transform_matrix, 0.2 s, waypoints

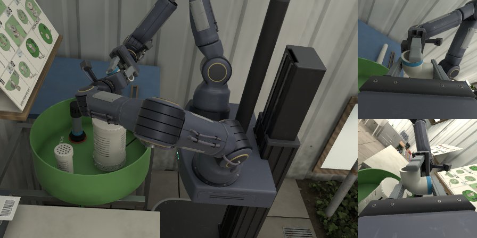R 406 -34 1087, 16 99 0, 58 -9 81, 59. L 395 -53 1089, -28 -94 -17, -80 13 59, 67. Base. Camera 307 965 1749, -9 -77 -63, -99 1 13
right matrix: -0.798 0.580 0.163 0.406 0.132 -0.095 0.987 -0.034 0.588 0.809 -0.001 1.087; gripper: 0.059
left matrix: 0.535 -0.796 -0.284 0.395 -0.301 0.134 -0.944 -0.053 0.790 0.590 -0.168 1.089; gripper: 0.067
base: 0.000 0.000 0.000

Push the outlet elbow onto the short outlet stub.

right gripper: 0.046
left matrix: 0.533 -0.797 -0.283 0.396 -0.301 0.133 -0.944 -0.053 0.790 0.589 -0.169 1.089; gripper: 0.050
